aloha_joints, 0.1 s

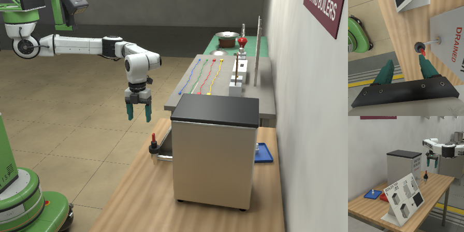R joints -28 84 87 75 -85 -90 46, 880 -125 312, 0 -3 -100, 100 -5 0, 67. Torso joints 548. Base. Camera 1297 -1212 888, -22 87 -44, 97 23 -3
[-0.490, 1.464, 1.516, 1.309, -1.475, -1.570, 0.808, 0.72, 0.548, 0.000, 0.000, 0.000]

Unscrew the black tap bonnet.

[-0.458, 1.464, 1.529, 1.220, -1.459, -1.566, 1.073, 0.72, 0.548, 0.000, 0.000, 0.000]
